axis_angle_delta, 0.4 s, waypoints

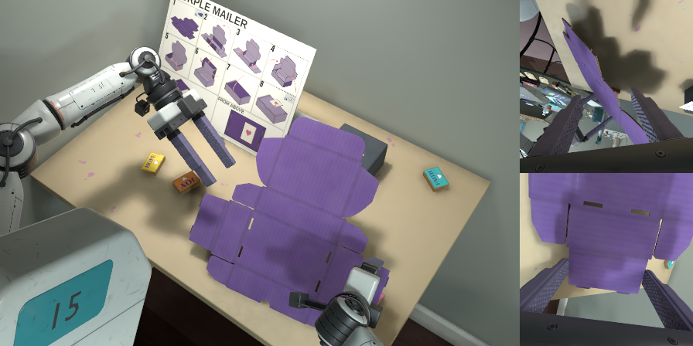R 512 -221 83, 65 6 -75, 75 7 66, 110. L 555 143 167, -15 -76 -63, 94 9 -33, 72. Base. Camera -15 -336 1087, 52 34 -78, 54 -84 -1

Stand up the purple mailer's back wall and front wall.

right position: 0.4 -0.5 0.1; rotation: -0.31 -0.93 -0.22 0.3; gripper: 10.4
left position: 1.2 -5.4 -2.4; rotation: -0.18 0.97 0.18 0.5
